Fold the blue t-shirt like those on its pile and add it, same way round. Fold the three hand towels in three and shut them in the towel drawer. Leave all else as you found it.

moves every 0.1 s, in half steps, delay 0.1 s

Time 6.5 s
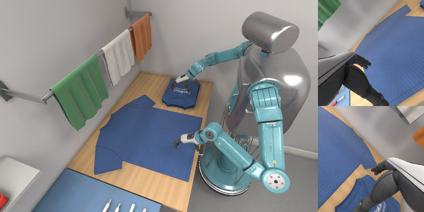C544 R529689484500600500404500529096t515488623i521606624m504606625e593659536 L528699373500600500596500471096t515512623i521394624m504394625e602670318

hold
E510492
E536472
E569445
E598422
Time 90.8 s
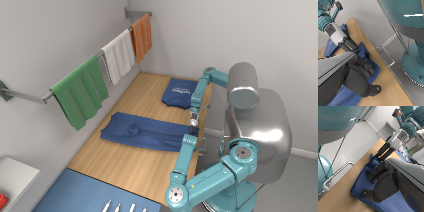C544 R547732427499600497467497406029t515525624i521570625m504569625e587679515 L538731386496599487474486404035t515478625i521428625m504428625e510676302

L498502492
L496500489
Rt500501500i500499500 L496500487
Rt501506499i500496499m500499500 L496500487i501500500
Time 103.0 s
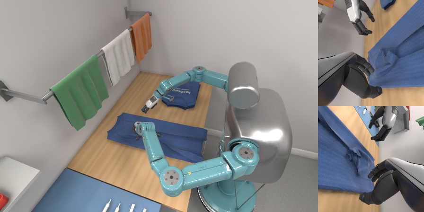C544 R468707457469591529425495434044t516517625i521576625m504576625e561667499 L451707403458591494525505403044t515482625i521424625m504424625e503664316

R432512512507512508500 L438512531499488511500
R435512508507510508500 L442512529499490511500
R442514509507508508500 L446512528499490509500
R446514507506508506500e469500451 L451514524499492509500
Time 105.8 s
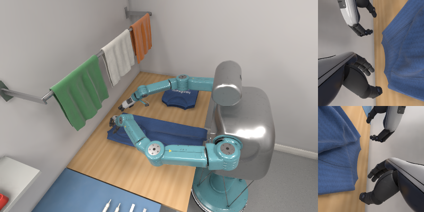C544 R427714468466584543416493447044t516517625i521576625m504576625e532674481 L412714422447584486538508408044t515482625i521424625m504424625e488674348

R497540503e496594499 L496542501e497598505
R500524500e498578494 L497524499e503582508
R502502499501500504500e501550489 L501502497501500502500e508554510
R502494499e502520489 Le509524508
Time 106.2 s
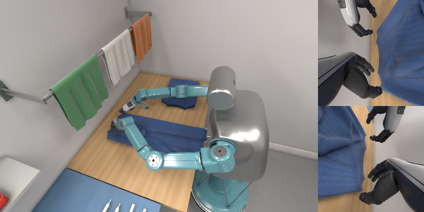C544 R427720469466584542416492447044t516517625i521576625m504576625e531691480 L412720422448584486538508408044t515482625i521424625m504424625e488692350

Re500504494
hold
hold
R494506500 L496506501
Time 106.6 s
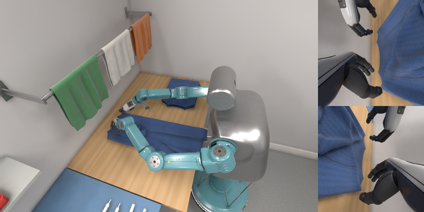C544 R427720469465584543416492447044t516517625i521576625m504576625e531691480 L412720422447584486538508408044t515482625i521424625m504424625e488692351

R489508499499500498500 L492508503
R483512499 L486512503
R480514498 L486514503
R480514498501500497500 L486516503497500499500
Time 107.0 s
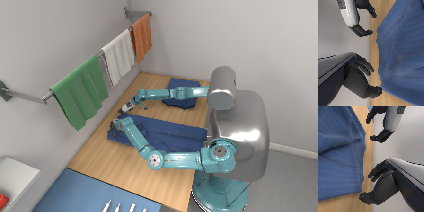C544 R424722469466584542416493447044t516517625i521576625m504576625e530690477 L410722422448584485538508408044t515482625i521424625m504424625e489692352

R481514500 L485516505
R483516499 L487516504
R485518499499502498500 L488516502499500498500
R491518499 L492516503
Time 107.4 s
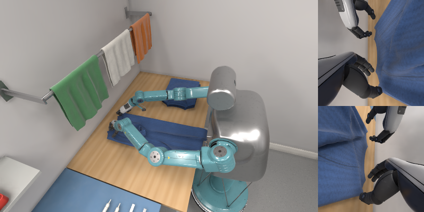C544 R420726469468585543415495447044t516517625i521576625m504576625e526685468 L406726423449584484538506408044t515482625i521424625m504424625e489690357

R496514499 L494516502
R496516501 L498518501
R496514501 L498516501
R498514501e497494499 L498514501
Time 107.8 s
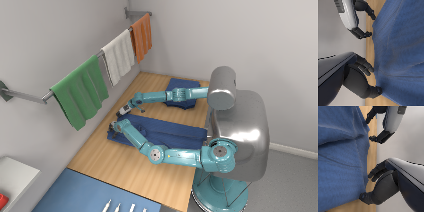C544 R419729469469585543415495447044t516517625i521576625m504576625e525683464 L406729423449584484538506408044t515482625i521424625m504424625e490691359

R500512500e497496499 L499512503
R501512502e498496494 L500512500
R499510498e499498492 L500510500
R500508500e497498492 L499508498
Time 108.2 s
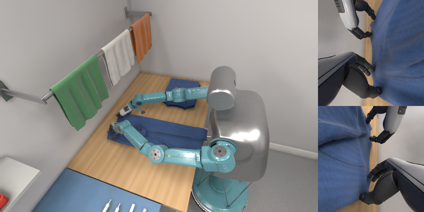C544 R419731469468585543415495447044t516517625i521576625m504576625e524682463 L405732423449584484538506408044t515482625i521424625m504424625e490691360

R500508500e498498494 L500506500
Re499498496 L500504500
hold
Lt502500500
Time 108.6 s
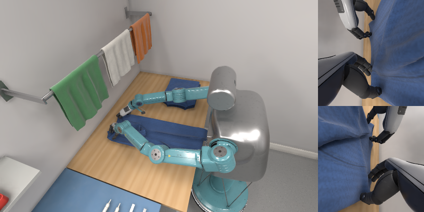C544 R419732468468585543415495447044t515517624i521576625m504576625e524682462 L406732423449584484538506408044t514483624i521424625m504424625e490691360

hold
hold
R499504503 L498504501
R499506503 L498506501t503500500
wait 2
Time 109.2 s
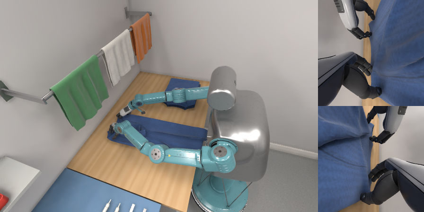C544 R419732469468585543415495447044t514518624i521576625m504576625e524681461 L405732423449584484538506408045t514483624i521424625m504424625e490691360

R499504498t501502500i500498500m500497500 L500506500t502497500i500503500m500503500
R501506496t501505500i500496500m500495500 L503506501t501495500i500505500m500505500
R501506496i500496500m500495500 L505506503m500505500
R501504496t502505500i500496500m500495500 L505504503t502495500i500505500m500505500
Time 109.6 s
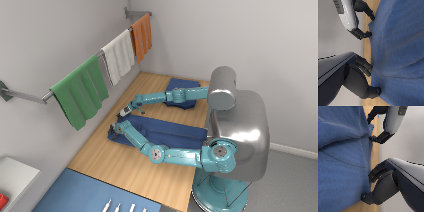C544 R419732468468585543415495447038t513520624i521574625m504572625e524682463 L406732424449584484538505408038t513481624i521427625m504428625e490692360

R503504495t502505500i500496500m500495500e502502518 L503504503t502496500i500505500m500505500
R503504495i500496500m500495500e502502518 L503504503t502496500i500505500m500505500
R503504497t502505500i500496500m500495500e503502514 L504504505t502496500i500505500m500505500
R503504495t502505500i500496500m500495500e501500510 L503504503t502495500i500505500m500505500
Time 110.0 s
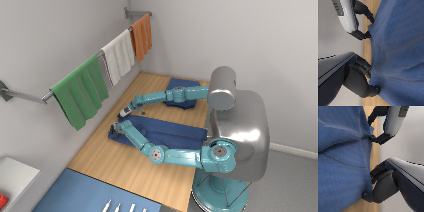C544 R420732467468584543415495447030t513523624i521570625m504567625e525683465 L407732424449584484538506408030t513478624i521432625m504433625e490692359

R503504495t502505500i500496500m500495500e501500508 L505504503t502495500i500505500m500505500
R503504495t502505500i500495500m500495500e500500506 L505504503t502495500i500505500m500505500
R503504495t502505500i501495500m500494500e502502506 L505504503t502495500i500506500m500505500
R502504493t502505500i501495500m500494500e502502506 L505504503t502495500i500506500m500505500
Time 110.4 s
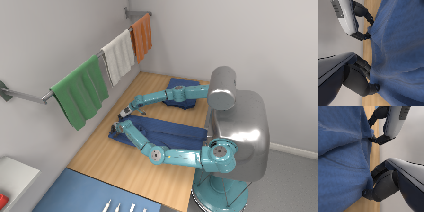C544 R420732466468585543415495447019t514529624i521565625m504560626e525682467 L408732425449584484538506408019t514473624i521438626m504440625e491693359

Rt501505500i500495500m500494500 L503504503t502495500i500506500m500505500
R503506495t501505500i500495500m500494500 L503506503t501495500i500507500m500505500
R503506495t501506500i500495500m500494500 L505506503t501495500i500507500m500505500
R503506495t501506500i500494500m500494500 L505506503t501494500i500507499m500505500
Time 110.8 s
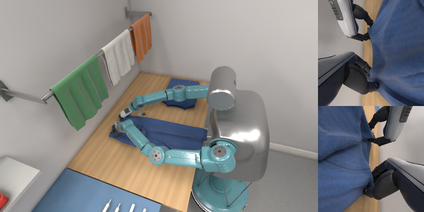C544 R420732465468584543415495447009t514533625i521560626m504554626e525682468 L409732426448584485538506408009t514469625i521444626m504445626e491693359

Rt501506500i500494500m500494500 Lt501494500i501508498m500506500
Rt501507499i500493499m500495499 Lt501493500m500506500
Rt501508499i500493499
Rt501504499i500492499 Lt503482494i498511496m500507496
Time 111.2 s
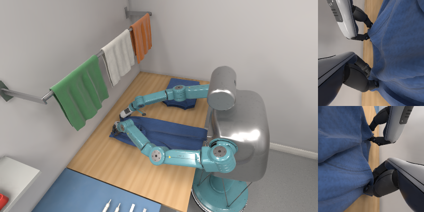C544 R420732464468584543415494447002t514535626i521555626m504549627e525683469 L409732426448584485538506408003t514467626i522449626m504450627e491694359

Rt503518494i499489496m501493496 Lt504467486i497521491m501512493
Rt505533486i498480490m501488493 Lt506457477i496528485m501516490
R501506502t507544477i498474485m502484490
Ri498475486
